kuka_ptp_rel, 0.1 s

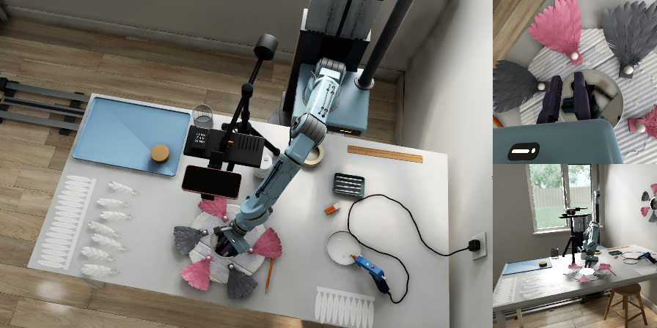R joints 8 61 -21 59 -22 20 -139, 813 -299 68, 57 -51 -65, -68 -73 -1, 19. Torso joints 383. Base. Camera 1151 -206 1617, -40 -3 -92, -18 98 4

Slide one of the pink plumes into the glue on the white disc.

PTP_REL {A1 1.12, A2 0.54, A3 1.26, A4 -1.37, A5 -0.34, A6 0.43, A7 -1.54}
